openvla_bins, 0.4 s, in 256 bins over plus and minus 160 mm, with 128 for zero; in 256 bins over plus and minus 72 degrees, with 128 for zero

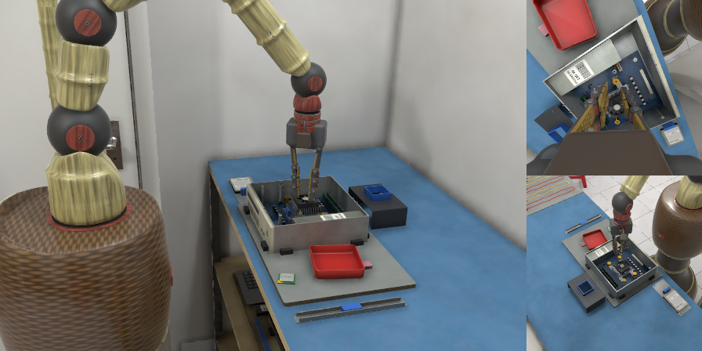R 103 36 1375, 0 92 39, -97 -10 21, 26. Camera 686, 1 -92 -39

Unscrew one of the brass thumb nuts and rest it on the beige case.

124 153 137 128 133 130 50
